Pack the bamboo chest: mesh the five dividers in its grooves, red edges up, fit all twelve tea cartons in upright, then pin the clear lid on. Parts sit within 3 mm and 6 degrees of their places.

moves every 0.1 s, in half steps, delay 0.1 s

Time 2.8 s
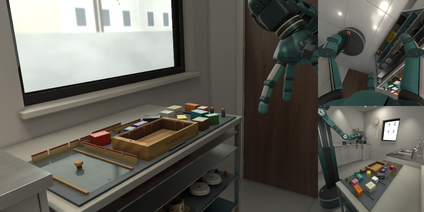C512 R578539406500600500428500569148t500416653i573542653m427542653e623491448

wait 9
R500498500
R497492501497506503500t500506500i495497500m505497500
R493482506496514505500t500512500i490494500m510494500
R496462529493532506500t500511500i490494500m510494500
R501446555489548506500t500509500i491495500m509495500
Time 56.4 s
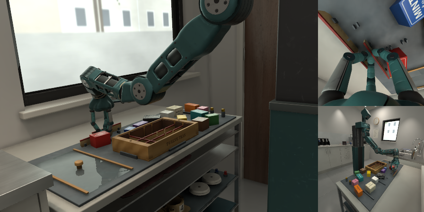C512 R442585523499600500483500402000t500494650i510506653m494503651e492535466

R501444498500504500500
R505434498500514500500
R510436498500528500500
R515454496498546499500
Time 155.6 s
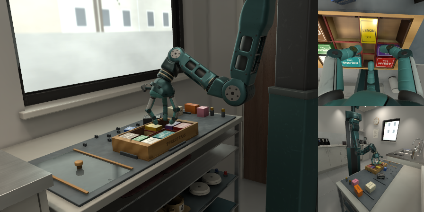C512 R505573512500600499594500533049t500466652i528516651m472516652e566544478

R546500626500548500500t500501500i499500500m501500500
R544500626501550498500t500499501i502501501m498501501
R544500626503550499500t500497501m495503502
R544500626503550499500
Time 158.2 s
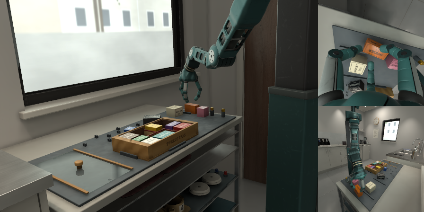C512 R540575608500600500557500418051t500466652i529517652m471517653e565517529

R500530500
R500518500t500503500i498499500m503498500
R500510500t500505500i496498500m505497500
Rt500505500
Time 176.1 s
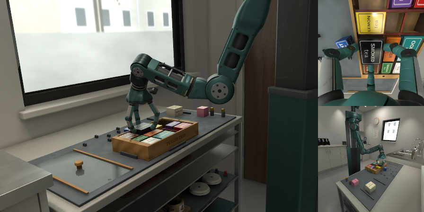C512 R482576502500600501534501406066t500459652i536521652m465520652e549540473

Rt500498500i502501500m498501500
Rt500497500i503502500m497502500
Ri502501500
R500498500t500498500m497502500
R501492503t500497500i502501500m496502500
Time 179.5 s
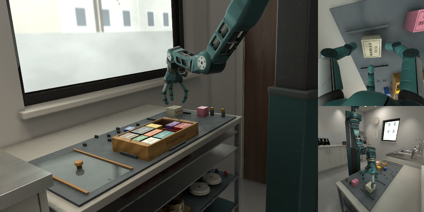C512 R519573596500600501518501402078t500453652i541524652m459524652e553522520

R503528499
R500538500
R500534500
R500522500t500503500i498499500m502499500
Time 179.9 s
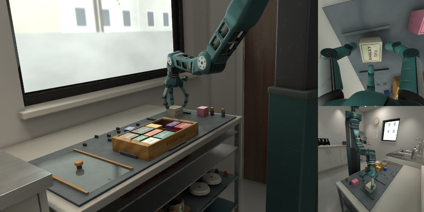C512 R520579596500600500518500402078t500453652i541524652m459524652e553522520

R500510500t500505500i496498500m504498500
R500506500
Rt500505500i496498500m504498500
Rt500504500i496498500m504498500
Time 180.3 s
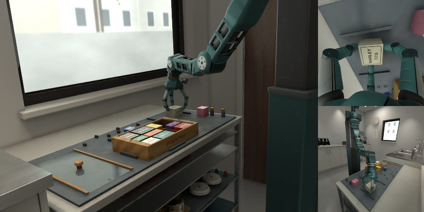C512 R520582596500600500518500402070t500457652i538522652m462522652e553522520

Rt500502500
Rt500506499i492495499m508495499
Rt500510498i487492497m513493497
Rt500511497i486492496m514492496
hold
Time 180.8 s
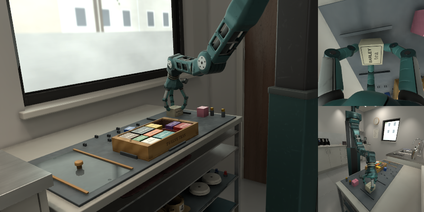C512 R520582596500600500518500402064t500460652i536521652m466520652e553522520

R500494500m510495497
R501486498t500508498i488493497m508495498
R499466497
R498446490
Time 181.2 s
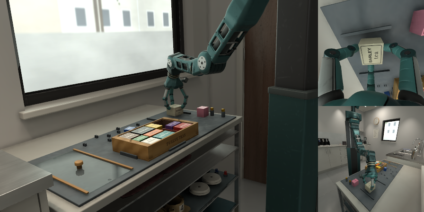C512 R520580596500600500518500402062t500460652i535520652m467519652e553522519

R493434473500498500500
R487436450i488492497
R479452420500496500500
R474472394498496499500
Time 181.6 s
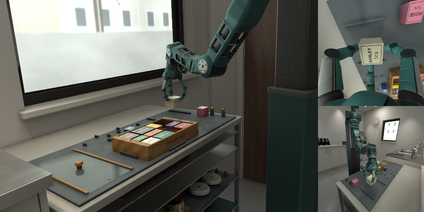C512 R518566588500600501519501402063t500460652i535520652m467519652e553525516

R471488377498496499500i488492497
R470496372498496499500i489492497
R469502370498494499500i489492497
R469502371498494499500i489491497
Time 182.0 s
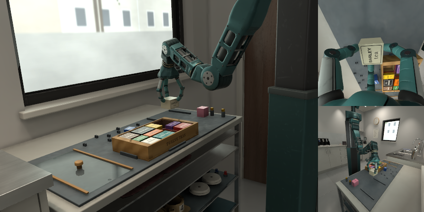C512 R512564563500600501522501402063t500460652i535520652m467519652e553534501

R468502373498494499500i489491497
R471502377i489491497
R475504392496496498500i489491497
R479508416i489491497
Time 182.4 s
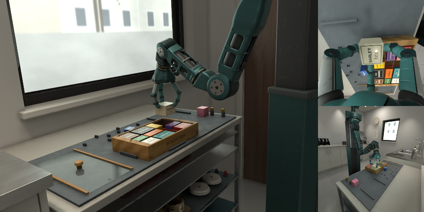C512 R506564536500600501525501403063t500460652i535520652m467519652e555540486

R487514448498498499500i489491497
R493518473i489491497
R498512490i489491497
Ri489490497
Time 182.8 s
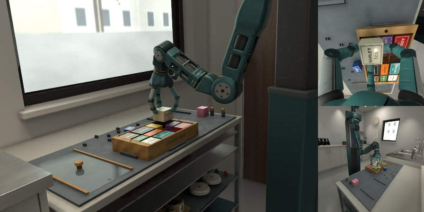C512 R503567526500600500527500404063t500460652i535520652m467519652e557541480

Ri489490497
Ri489490496
Ri489490496
Ri489490496
Rt500509498i489490497
Ri489490497m509495498
R500500500i489489497
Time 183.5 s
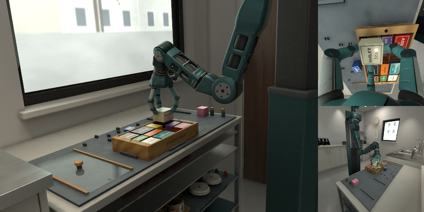C512 R503567526500600500527500404062t500460652i535520652m467519652e557541480

Ri489489496
Ri489489496
R498502499500498500500i489489496m508495498
R497504497i489489497
R497510497501498498500i489489497
R498514499i489489496
R500516500i489489496
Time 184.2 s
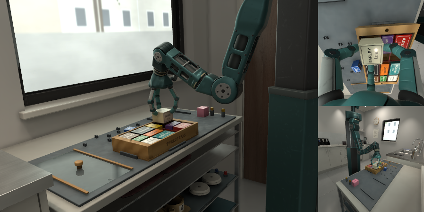C512 R503568526501600500528500404062t500460652i535520652m467519652e557542480

R500516500i489489496
R501514503i489489496m508496498
R499510506i489489496
R500508504i489489496
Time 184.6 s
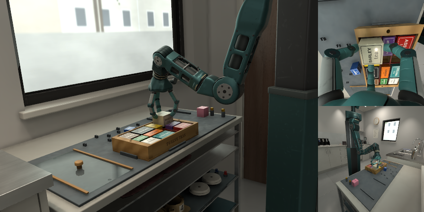C512 R503571526501600500528500404062t500460652i535520652m467519652e559542479

R501508503t500510498i489489496
R500510500i489488496
R500510500i489488496
Ri489488496m507496498
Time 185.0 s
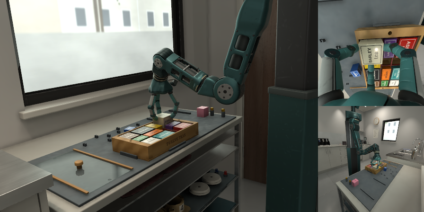C512 R503573527501600500528500404062t500460652i535520652m467519652e559542479

Ri490489497
Ri491489497
Rt500509498i490489497
R500500500i490489497m506496499
R500504500i490488497
R500508500t500507498i492491497m505497499
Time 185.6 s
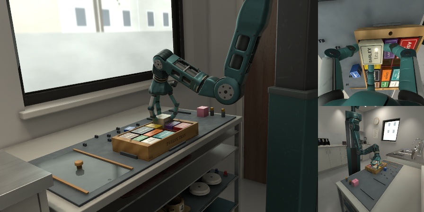C512 R503574527501600500528500404063t500460652i535520652m466519652e559542479

R500510500t500502499i497497499m502499499
R500510500t500499500i501500500m499500500
Rt500499500i501501500
Rt500498500i501501500m498501500
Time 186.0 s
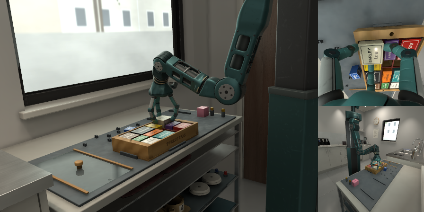C512 R502576527501600500528500404065t500459652i536521652m466520652e560542478

Rt500498500i502501500m498501500
Rt500497500i503501500m497502500
Ri502501500m497502500
R500498500
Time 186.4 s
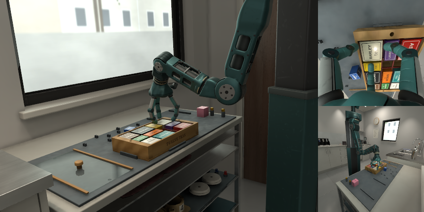C512 R502576527501600500528500404069t500457652i538522652m464521652e560542478

R496492498m498501500
R488484497500496500500
R466484489500488500500t500499500
R438488481499480502500t500502500i498499500m502499500
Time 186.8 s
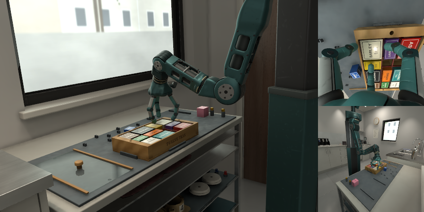C512 R502575526501600500529500404073t500455652i539522652m461522652e559542479

R408494471499470502500t500508500i493496500m507496500
R387496464499464502500t500511500i490494500m510494500
R391498464500464500500t500508500i494496500m506496500
R409500469499470502500t500503499i495497499m505497499
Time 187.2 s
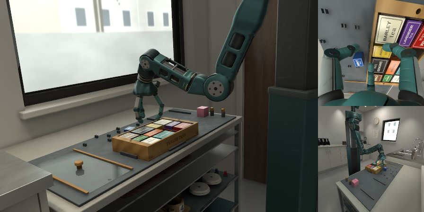C512 R484573521500600500548500412061t500462652i534519652m466519652e548538480

R440500482499480502500t500501500i499500500m501500500
R469498490499490502500i499499500m501499500
Rt500505500i494497499m506497499
Rt500503501i498499501m502499501
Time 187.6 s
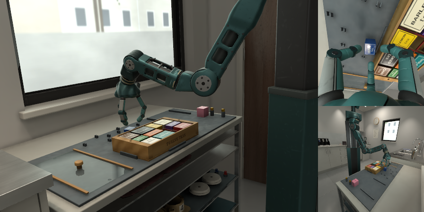C512 R470573516501600500561500421052t500465652i530517652m470517652e540534481

Rt500502500i496498500m504498500
R500502500i501500501m499501501
hold
R500500500500498500500
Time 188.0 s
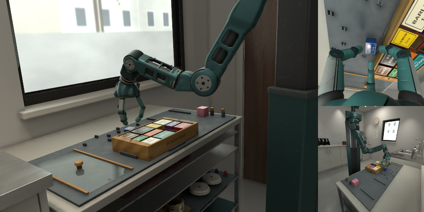C512 R469573516500600500561500421045t500468652i527515652m474515652e540534481

hold
hold
hold
R502506501t500500501
R502514501
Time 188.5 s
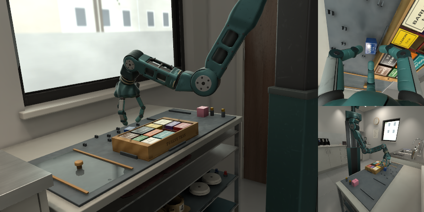C512 R469573516500600500562500421047t500468652i527516652m472516652e540534481

R502528501
R500538500
R500534500
R500520500t500504500i498499500m502499500
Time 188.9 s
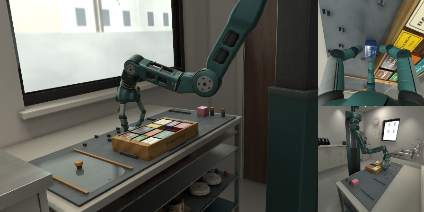C512 R470578516500600500562500421047t500468653i527516652m472516652e541535481

R500510500t500506500i496498500m504498500
hold
Ri496498500m504498500
Rt500504498i496498498m504498498
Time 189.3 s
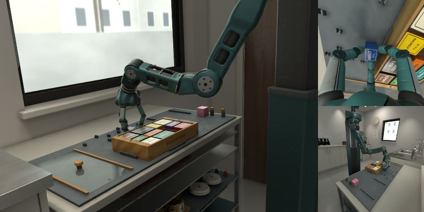C512 R470581516500600500562500421040t500473653i525514653m475514653e542535480

Rt500508496i491495496m509495496
Rt500512495i487492494m513493494
hold
hold
R500496500
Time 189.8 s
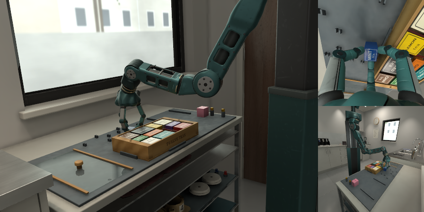C512 R470581516500600500562500421036t500474652i523513652m477513651e542535480

R500488500
R500470500t500509497i491494496m509495497
R500452500t500507498i493495498m506496498
R503438499500502500500i493495497
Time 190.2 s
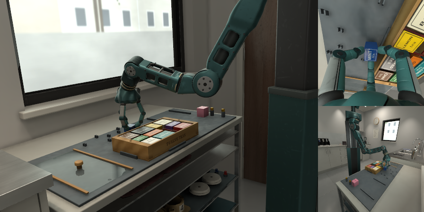C512 R470577516500600500562500421036t500474652i523513652m477513651e541535481

R510436498i493495497
R530450492500506500500t500508497i492494496m507495497
R552466487500510500500t500509497i490494496m509494497
R579484477501516498500t500511496i489493495m510494496
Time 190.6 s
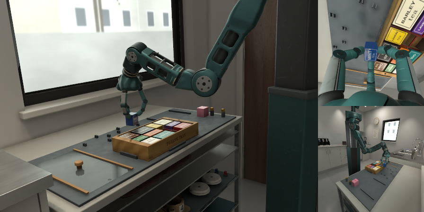C512 R474566515499600500559500419037t500474652i523513652m477513652e541535481

R598494472501520498500i488492495m511493495
R606500469498522499500i489492495
R601502471498520499500i489492495
R578506478499516497500i489492495
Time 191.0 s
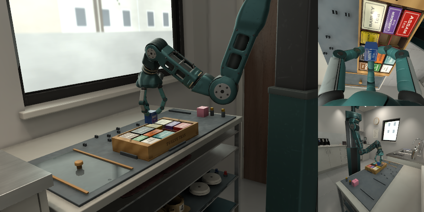C512 R494564509499600500547501412036t500474652i523513652m477513651e554541476

R552510487499512497500
R525514494
R510516498t500508497i493494497m506496498
R503512499501500498500i493494497m506496498
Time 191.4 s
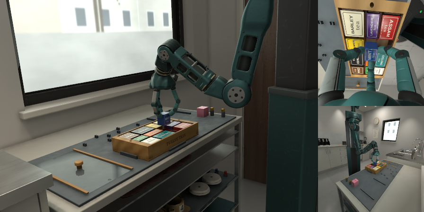C512 R504566507499600500541500409036t500474652i523513652m477513651e564544472

Ri493494497m506496498
Ri493494497
Ri493494497m506495497
Ri493494497m506495497
Ri493494497m506495497
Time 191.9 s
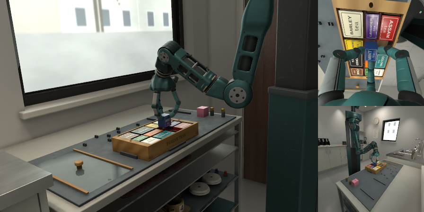C512 R504567506500600500541500409036t500474652i523513652m477513652e564544472

Ri493494497m506495498
Ri493494497m506495498
Ri493494497m506495498
Ri493494497m506495497
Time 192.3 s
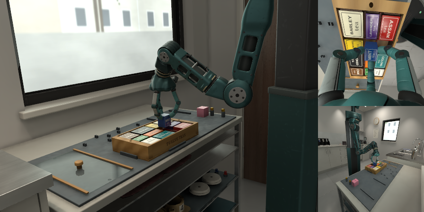C512 R504567506500600500541500409036t500474652i523513652m477513652e564544472

Ri493494497m506495497
R497502501i493494497m506495497
R496504500503500499500i493493497m506495498
R496510498i493493497m506495498
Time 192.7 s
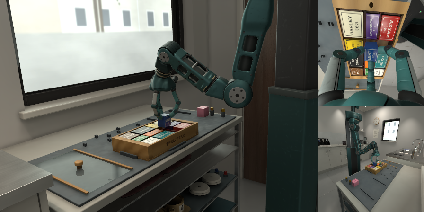C512 R504567507500600500541500409036t500474652i523513652m477513651e564544472

R498516499i493493497m506495498
R500518500i493493497m506495497
R502516501i493493497m506495497
R500514500i493493497m506495497
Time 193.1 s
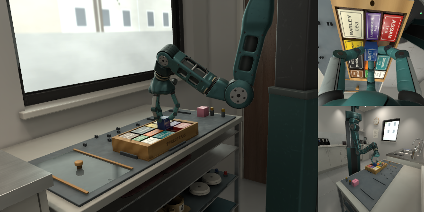C512 R503570506501600501541501409036t500474652i523513652m477513652e565544471

R500510500i493493497m506495498
R500508500i493493497m506495498
R500506500i493493497m506495498
R500506500i494493497m506495498
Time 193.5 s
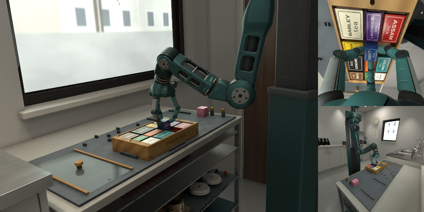C512 R503572507501600501541501409037t500474652i523514652m477513652e566544471

R500506500i494493497m506495498
Ri494493497m506495497
Ri494493497m506495497
Ri494493497m506495497
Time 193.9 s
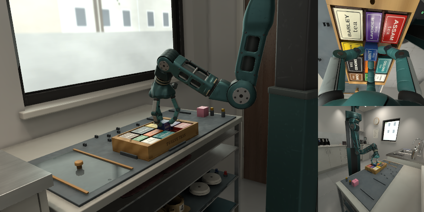C512 R503574507501600501541501409037t500474652i523514652m477513652e567544471

Ri494493497m506495498
Ri494493497m506495498
R500506500i494493497m505495498
R500512500t500506498i495495498m504496498
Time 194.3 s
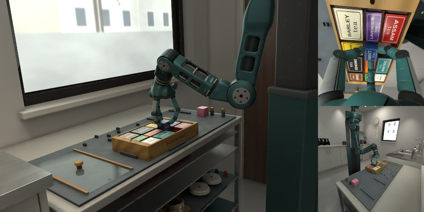C512 R503574507501600501541501409037t500474652i523514652m477513652e567544471

R500514500t500502499i498498499m501499499
R500512500t500499500i501500500m499500500
Rt500499500i501501500m499501500
Rt500498500i502501500m498501500
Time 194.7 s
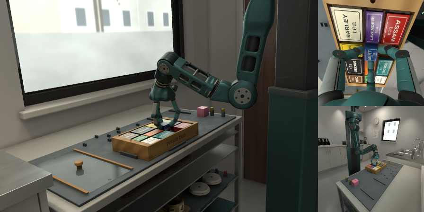C512 R503576507501600501541501409038t500473652i524514652m476514652e568545471

Rt500498500i502501500m498501500
Rt500498500i502501500
Rt500497500
Rt500497500m498501500
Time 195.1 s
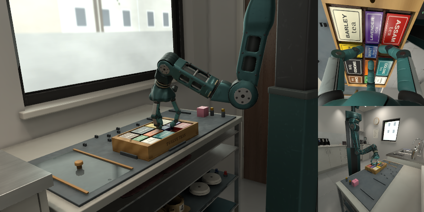C512 R503576506501600501541501409043t500470653i526515652m474515652e568545471

R502492501t500493500i505503501m494503501
R506484507500504500500
R515482525500512500500
R528484546500520500500i502501500
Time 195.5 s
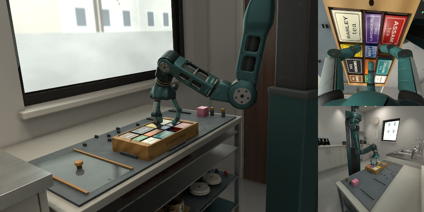C512 R504574508500600501539501408055t500463653i531518653m469518653e568544471

R547492574498532499500m499501500
R565498598500544500500
R574500613500550500500
R575500615500552500500
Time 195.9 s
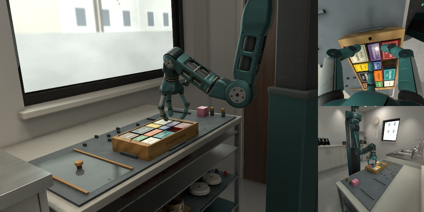C512 R515573524500600500514500401057t500463653i532518653m468518653e567544474

R577500616500554500500
R577500616501554498500
R578500619503552499500
R578500619503552499500
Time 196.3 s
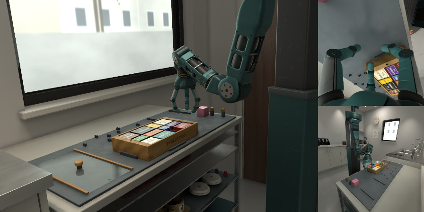C512 R531573549500600499475499403057t500463653i532518653m468519653e565542484

R578500619501554498500
R575500615501552498500
R566500601503546499500
R553500581503538499500
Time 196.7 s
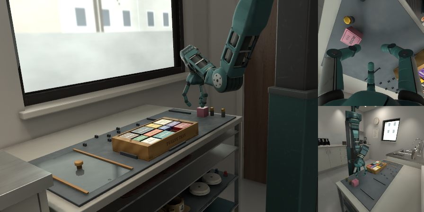C512 R547573574499600499441499419057t500463653i532518653m468519653e563537501

R533498553503524499500
R516498527503512499500
R506500511
hold
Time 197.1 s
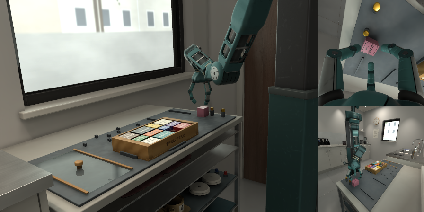C512 R554573583500600500429499429057t500463653i532518653m468519653e563531511

R500500500
hold
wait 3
R500506500
R500514500
